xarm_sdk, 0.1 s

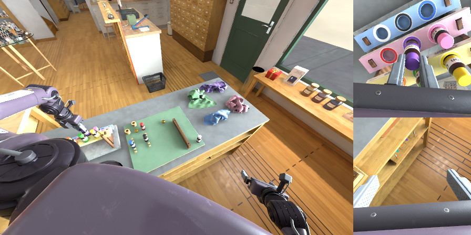R 368 -260 193, 64 0 -77, 1 -100 0, 110. L 226 715 185, 1 0 -100, 33 -94 0, 22. Base. Camera 118 34 795, 56 25 -79, 41 -91 0
right.set_servo_cartesian([368.4, -259.6, 193.5, 179.7, -40.1, 0.5])
right.set_gripper_position(850)
left.set_servo_cartesian([226.3, 715.4, 184.9, 179.7, -0.4, 19.3])
left.set_gripper_position(167)
base.move(0.0, 0.0, 0.0)

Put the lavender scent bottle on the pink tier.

right.set_servo_cartesian([369.5, -259.2, 193.0, 179.7, -40.0, 0.5])
left.set_servo_cartesian([223.5, 714.4, 183.8, 179.8, -0.4, 19.7])
left.set_gripper_position(2)
